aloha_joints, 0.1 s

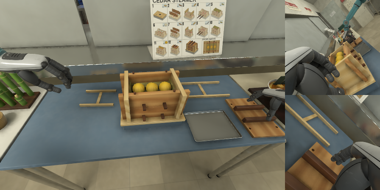R joints 97 91 -102 86 93 -37 -3, 480 -580 64, 0 0 -100, 100 -4 0, 96, tips 15 -10 124, 23 101 126, 6 104 126. L joints 89 68 -65 101 134 -63 -53, 484 214 256, 7 -40 -91, -17 90 -40, 23, tips 15 -28 125, 24 -66 125, 6 -66 125. Torso joints 243. Base. Head -5 45. Camera 176 -8 500, 71 -7 -70, -9 -100 0
[1.551, 1.179, -1.143, 1.767, 2.341, -1.095, -0.916, 0.24, 0.015, -0.028, 0.125, 0.024, -0.066, 0.125, 0.006, -0.066, 0.125, 1.696, 1.581, -1.785, 1.510, 1.624, -0.654, -0.053, 1.00, 0.015, -0.010, 0.124, 0.023, 0.101, 0.126, 0.006, 0.104, 0.126, 0.243, 0.000, 0.000, 0.000, -0.095, 0.778]

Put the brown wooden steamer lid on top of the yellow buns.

[1.551, 1.179, -1.143, 1.767, 2.341, -1.095, -0.916, 0.24, 0.015, -0.028, 0.125, 0.024, -0.066, 0.125, 0.006, -0.066, 0.125, 1.686, 1.576, -1.791, 1.504, 1.628, -0.637, -0.056, 1.00, 0.015, -0.010, 0.124, 0.024, 0.104, 0.125, 0.006, 0.104, 0.125, 0.243, 0.000, 0.000, 0.000, -0.096, 0.779]
